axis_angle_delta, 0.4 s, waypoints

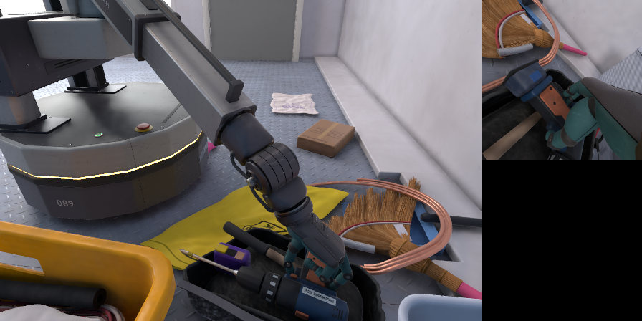R 624 -474 103, -12 -15 -98, 98 -18 -10, 64, tips 15 7 122, 24 87 123, 6 84 122, -9 30 73, -16 30 63. Camera 535 -839 559, -11 86 -50, 99 12 -1

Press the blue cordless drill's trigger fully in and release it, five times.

position: -0.1 0.0 0.0; gripper: 5.1; thumb: 0.1 0.5 0.0; index: 0.0 -0.3 0.1; middle: 0.0 -0.3 0.0; ring: 0.0 0.0 -0.1; little: 0.0 0.0 -0.1
